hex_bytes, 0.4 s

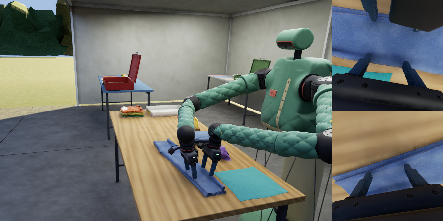R 141 604 1097, 17 98 6, -30 0 95, 80. L 228 603 1126, -17 98 -5, -30 0 96, 78. Base. Camera 644, 1 25 97, 100 -3 0

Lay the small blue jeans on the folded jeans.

7FE7F986C7FF7D480146D7FE8048677FC8267FE4A8800800800
